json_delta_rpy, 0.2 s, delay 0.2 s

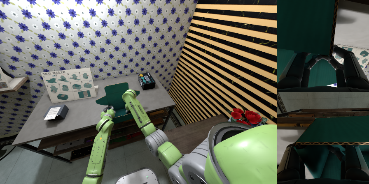R 574 -101 832, 21 -8 -97, 0 100 -8, 35, tips 18 -26 146, 18 25 146, -18 22 146, -18 -25 146. L 594 85 893, 84 -2 -54, -6 99 -12, 4, tips 18 14 145, 18 -7 143, -18 -4 146, -18 6 146. Base. Camera 106 -23 1521, 69 -20 -70, -28 -96 0

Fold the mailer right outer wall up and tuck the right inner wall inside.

{"right": {"position": {"x": 0.6, "y": -3.4, "z": 0.2}, "grip": 0.00, "thumb": {"thumb_x": 0.0, "thumb_y": 11.1, "thumb_z": -5.1}, "index": {"index_x": 0.0, "index_y": -14.2, "index_z": -8.8}, "middle": {"middle_x": 0.0, "middle_y": -15.3, "middle_z": -9.8}, "ring": {"ring_x": 0.0, "ring_y": 14.7, "ring_z": -9.6}}, "left": {"position": {"x": 0.0, "y": -0.4, "z": 0.1}, "grip": 0.00}}
